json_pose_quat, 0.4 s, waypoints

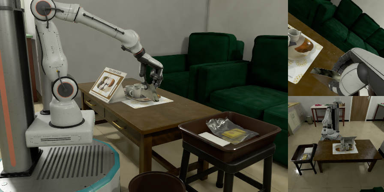R 495 144 157, -1 1 -100, 93 37 0, 25, tips 22 43 176, 33 90 178, 9 89 179, -14 60 80, -31 60 72. Base. Camera 272 -1232 490, 13 95 -27, 99 -13 1
{"arm": {"position": [0.495, 0.144, 0.157], "rotation": [0.004, -0.563, -0.826, -0.001], "gripper": 0.025, "thumb": [0.022, 0.043, 0.176], "index": [0.033, 0.090, 0.178], "middle": [0.009, 0.089, 0.179], "ring": [-0.014, 0.060, 0.080], "little": [-0.031, 0.060, 0.072]}, "base": [0.000, 0.000, 0.000]}

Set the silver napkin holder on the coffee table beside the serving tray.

{"arm": {"position": [0.531, 0.185, 0.152], "rotation": [0.002, -0.723, -0.691, -0.003], "gripper": 0.010, "thumb": [0.022, 0.054, 0.174], "index": [0.033, 0.087, 0.177], "middle": [0.009, 0.082, 0.176], "ring": [-0.014, 0.061, 0.080], "little": [-0.030, 0.060, 0.072]}}
